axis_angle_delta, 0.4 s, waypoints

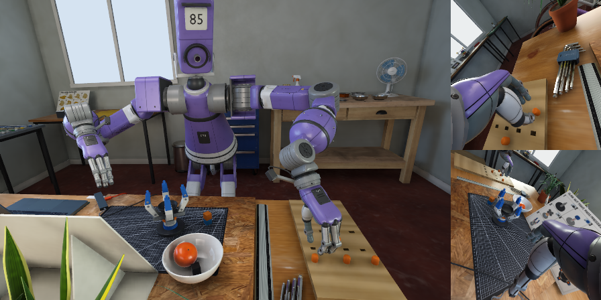R 416 -258 171, 0 -1 -100, 70 71 -1, 96, tips 15 -12 123, 21 106 124, 4 106 125, -13 107 122. L 578 377 68, 0 0 -100, -86 -51 0, 27, tips 15 -26 124, 23 -67 125, 7 -68 125, -10 -40 66. Base. Camera 1081 223 479, -94 -11 -32, -11 99 -4

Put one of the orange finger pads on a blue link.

right position: 0.0 0.0 0.0; thumb: 0.0 0.0 0.0; index: 0.0 0.0 0.0; middle: 0.0 0.0 0.0; ring: 0.0 0.0 0.0
left position: 0.0 -0.2 -3.5; gripper: 2.7; thumb: 0.0 0.1 0.0; middle: 0.0 0.0 0.0; ring: 0.0 0.0 0.0
base: 0.0 0.0 0.0
